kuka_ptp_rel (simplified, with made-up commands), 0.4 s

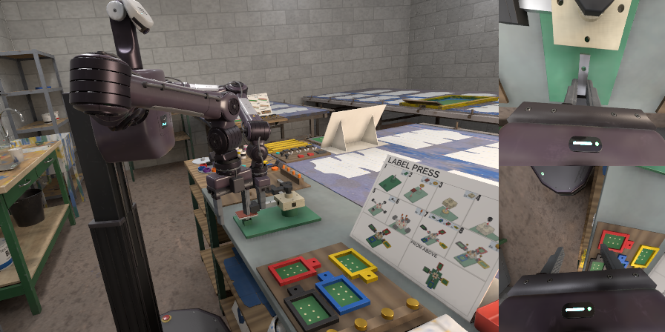R joints 127 70 -135 130 -74 2 -159, 353 -291 210, 0 0 -100, 82 58 0, 70. L joints 85 19 -112 94 -66 -7 3, 430 52 79, 0 0 -100, 31 -95 0, 15. Torso joints 813. Base. Camera 429 -1051 575, -3 96 -29, 100 0 -9

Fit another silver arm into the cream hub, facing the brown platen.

L: PTP_REL {A1 -0.37, A2 -0.27, A3 -0.24, A4 -1.20, A5 0.45, A6 0.11, A7 -0.85}
L: GRIP(7.3)
